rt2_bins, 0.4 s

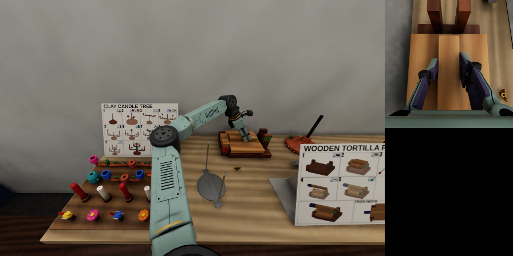R 821 -307 99, -1 -56 -83, -100 1 1, 40. Base. Camera 245 0 562, 81 0 -58, 0 -100 0

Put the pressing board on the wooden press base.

0 128 128 122 128 128 128 255 128 128 128
